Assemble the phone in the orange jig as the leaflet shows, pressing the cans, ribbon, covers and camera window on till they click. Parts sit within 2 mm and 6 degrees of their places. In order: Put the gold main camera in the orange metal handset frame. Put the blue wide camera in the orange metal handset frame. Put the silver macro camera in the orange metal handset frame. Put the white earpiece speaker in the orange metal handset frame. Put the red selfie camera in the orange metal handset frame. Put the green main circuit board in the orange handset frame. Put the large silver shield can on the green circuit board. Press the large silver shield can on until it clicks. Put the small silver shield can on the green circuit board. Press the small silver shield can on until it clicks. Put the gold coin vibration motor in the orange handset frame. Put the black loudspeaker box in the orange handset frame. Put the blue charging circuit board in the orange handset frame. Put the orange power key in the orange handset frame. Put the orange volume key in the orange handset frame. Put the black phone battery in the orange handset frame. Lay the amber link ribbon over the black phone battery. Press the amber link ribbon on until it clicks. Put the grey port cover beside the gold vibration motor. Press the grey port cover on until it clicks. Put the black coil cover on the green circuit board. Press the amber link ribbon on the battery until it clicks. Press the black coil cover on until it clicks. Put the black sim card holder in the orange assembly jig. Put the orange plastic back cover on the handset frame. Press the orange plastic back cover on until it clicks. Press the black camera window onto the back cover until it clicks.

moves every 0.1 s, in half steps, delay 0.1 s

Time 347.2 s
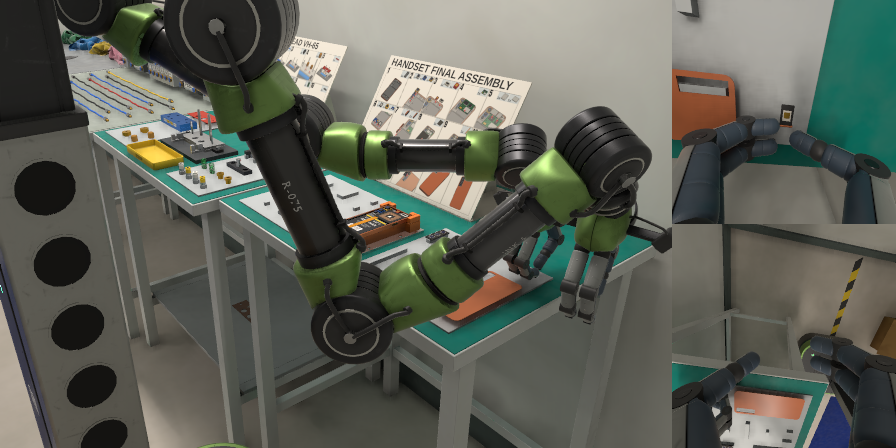C526 R584609414500600500438500421052t500466638i512535641m488535641e506607409 L584629469502600502579498561010t500514629i512487631m488487631e486569480

Rt500504498 L496510502
Rt500495500i500503498m500502498 L496510502
L496508502
hold
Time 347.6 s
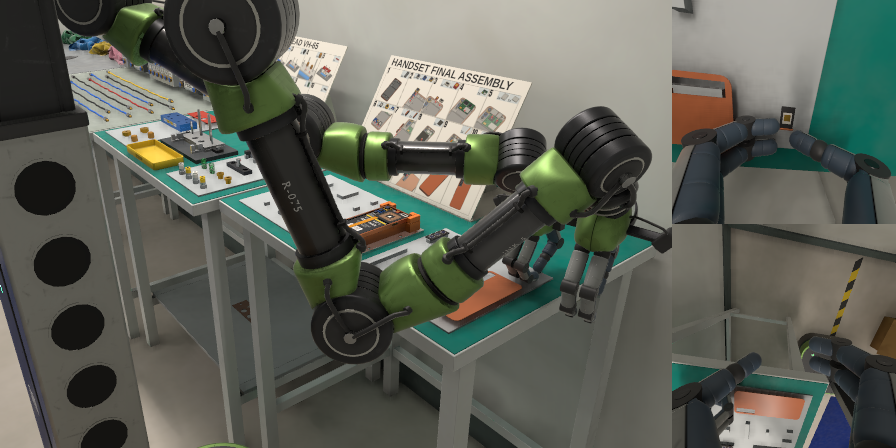C526 R584609414500600500438500421050t500467636i512534640m488534640e506607409 L584631469502600502579498561010t500514629i512487631m488487631e486569480

hold
hold
hold
L500498500
hold
